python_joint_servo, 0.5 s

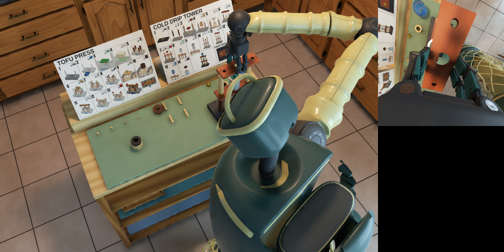R joints 140 84 49 128 99 94 -31, 518 -438 355, -1 0 -100, -96 29 1, 57. Torso joints 732. Base. Camera -193 465 1627, 42 -36 -83, -71 -70 -6
arm.servo_j([2.435, 1.458, 0.859, 2.234, 1.732, 1.644, -0.533])
arm.gripper.move(0.057)
torso.move(0.732)
base.move(0.000, 0.000, 0.000)

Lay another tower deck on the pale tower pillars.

arm.servo_j([2.411, 1.428, 0.844, 2.190, 1.718, 1.597, -0.560])
arm.gripper.move(0.047)
